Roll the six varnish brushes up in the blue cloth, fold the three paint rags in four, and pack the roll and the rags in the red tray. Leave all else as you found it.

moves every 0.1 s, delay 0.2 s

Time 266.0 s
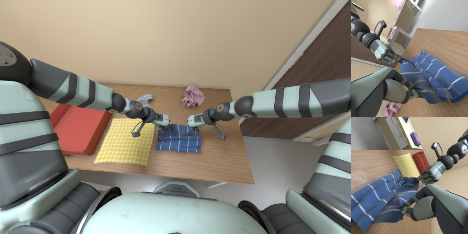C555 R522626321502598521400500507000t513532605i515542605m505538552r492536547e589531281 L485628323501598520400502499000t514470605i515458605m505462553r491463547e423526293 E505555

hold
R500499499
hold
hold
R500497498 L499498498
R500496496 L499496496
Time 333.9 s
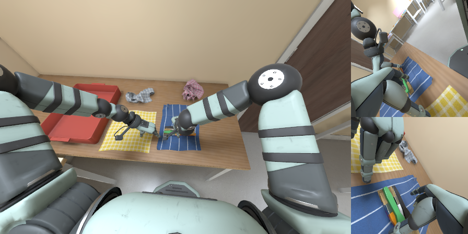C555 R501640328500600500474500597061t512490603i513589604m505537563r491534556e553541297 L468637314501600500400501505059t512510603i513415605m505464563r492466556e411532290 E505555

R508498496501493500500t501510501i500488501 L503501497501500500500t500490501i500506500
R512496495502489500500t500512501i499487501 L505502495502501500500t500488501i500508500
R515496494502487500500t500511500i500489500 L507503494503501500500t500489500i500508499
R516497493502485500500t500511500i500489501 L507503495503501500500t500489500i500508499
R516498491502484500500t500512500i500494500 L507503494503501500500t500488500i500509500
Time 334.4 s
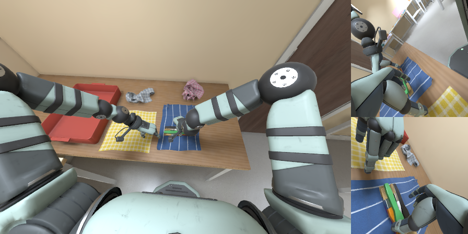C555 R505640327501600502463499593043t513501604i512576605m505537563r491534556e558540297 L470637313501600502400501505043t513499605i513423606m506464562r492466556e412532291 E505555

R516499491502484499500t500505500i500494500 L507504494504501500500t500495500i500506500
R516499491502483499500t500503500i500495500 L507504494504501500500t500497500i500506500
R515499490502482499500t500502500 L507504494503501500500t500498500i500505500
R514499489503481499500t500503500e532509491 L508505495503501500500
R513500488503481499500i500497500 L508505495503501500500t500499500
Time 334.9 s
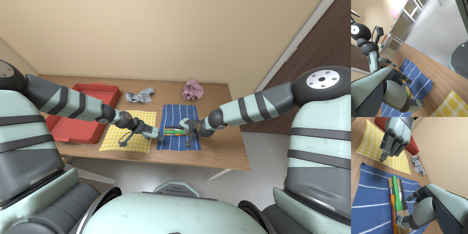C555 R513639322501600506436496577026t513512604i513565605m505537563r491534556e575540293 L473640311501600509400500507027t513488604i513434605m506464562r492466556e413533293 E505555

R513502487503482498500t500499500i499500500 L508505494503500500500t501489498i501511498m500500499r500500498
R512504487504482497500t500501500i500501500 L508505494503500500500t500499500i499500500m500499500r499500500
R511505487504482497500i500501500 L507505495503500500500t500500501i500498500r500500501
R511506486503482497500 L507505495503500500500t500503501r500500501
R510507486503483497500 L508505495503500499500t500501500
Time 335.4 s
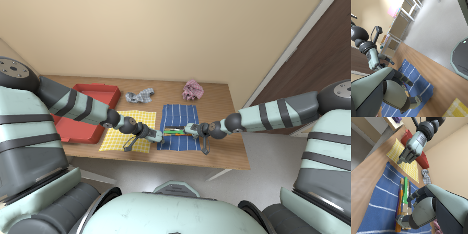C555 R520640316502599512413495550024t513514604i513564605m505537563r491534556e589543288 L477643309501599514400500508018t513483604i513440605m506463562r491466555e415535296 E505555

R508508487503484497500 L508505495502500499500i500499500
R507509487503485497500 L507505496502500500500
R506509487503486498500 L506504496503500500500
R506509487503486498500 L506504496
R504506489502489498500 L505503496501500500500
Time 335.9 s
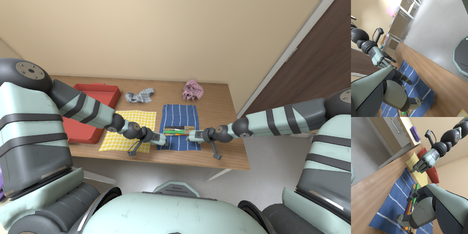C555 R525645309502598518402498521023t513515604i513564605m505537563r491534556e595546286 L481646307501598519400500508022t513485604i513437605m506463562r492466556e418539299 E505555

R502503494501494499500 L503502498501500500500
L501500499
R500500499
hold
hold
hold
